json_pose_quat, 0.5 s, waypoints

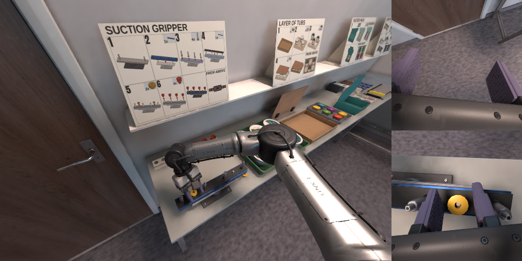R 441 -119 109, -53 -17 -83, -29 96 -1, 42. L 294 457 370, 62 -4 -79, -34 -91 -22, 94. Base. Head -24 42. Camera 237 -34 636, 68 -30 -67, -41 -91 0
{"right": {"position": [0.441, -0.119, 0.109], "rotation": [0.288, 0.141, -0.946, 0.046], "gripper": 0.042}, "left": {"position": [0.294, 0.457, 0.370], "rotation": [0.048, -0.923, 0.201, -0.324], "gripper": 0.094}, "base": [0.000, 0.000, 0.000], "head": [-0.418, 0.729]}

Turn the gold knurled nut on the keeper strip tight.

{"right": {"position": [0.446, -0.119, 0.101], "rotation": [0.074, 0.328, -0.942, 0.022]}, "head": [-0.416, 0.730]}
